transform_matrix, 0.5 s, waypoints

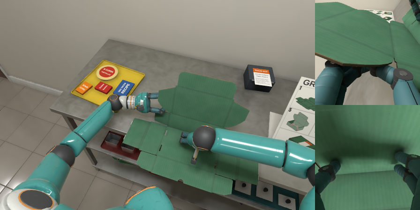R 471 -37 882, 41 6 -91, -4 100 5, 89, tips 0 -54 145, 12 52 147, -12 53 147. L 566 110 965, 29 -96 6, -49 -20 -85, 0, tips 0 0 141, 12 1 144, -12 2 144. Base. Camera 45 -21 1633, 58 21 -79, 34 -94 0
right matrix: -0.910 -0.044 0.411 0.471 -0.020 0.998 0.062 -0.037 -0.413 0.048 -0.909 0.882; gripper: 0.089; thumb: 0.000 -0.054 0.145; index: 0.012 0.052 0.147; middle: -0.012 0.053 0.147
left matrix: -0.825 -0.486 0.290 0.566 -0.220 -0.197 -0.955 0.110 0.521 -0.852 0.056 0.965; gripper: 0.000; thumb: 0.000 0.000 0.141; index: 0.012 0.001 0.144; middle: -0.012 0.002 0.144
base: 0.000 0.000 0.000

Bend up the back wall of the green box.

right matrix: -0.912 -0.037 0.407 0.471 -0.022 0.999 0.043 -0.037 -0.409 0.030 -0.912 0.871; gripper: 0.090; thumb: 0.000 -0.052 0.146; index: 0.012 0.058 0.148
left matrix: -0.979 -0.055 0.198 0.523 -0.201 0.063 -0.978 0.099 0.041 -0.996 -0.073 0.970; thumb: 0.000 -0.021 0.126; index: 0.012 0.021 0.132; middle: -0.012 0.021 0.132
